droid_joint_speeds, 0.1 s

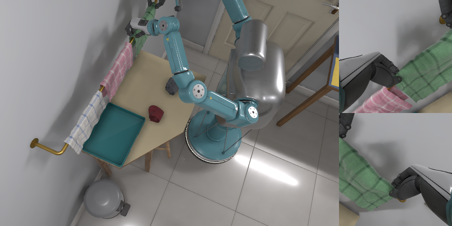R joints 144 35 -100 90 -104 85 -114, 588 -206 1274, 29 -8 -95, 93 -23 30, 8, tips 15 36 125, 22 58 126, 4 59 127. L joints 125 5 -73 59 66 -78 41, 641 -9 1277, 29 -8 -96, -93 23 -30, 2, tips 16 -39 123, 21 -55 126, 4 -56 124. Torso joints 258. Base. Camera 464 761 2213, -3 -41 -91, -99 -14 10

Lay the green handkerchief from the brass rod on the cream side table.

[0.02, -0.01, 0.01, -0.02, 0.02, 0.02, -0.02, 1.00, 0.000, 0.000, 0.000, 0.000, 0.000, 0.000, 0.000, 0.000, 0.000, 0.03, -0.02, 0.02, -0.03, 0.01, -0.02, -0.02, 1.00, 0.000, 0.000, 0.000, 0.000, 0.000, 0.000, 0.000, 0.000, 0.000, 0.000, 0.000, 0.000, 0.00]
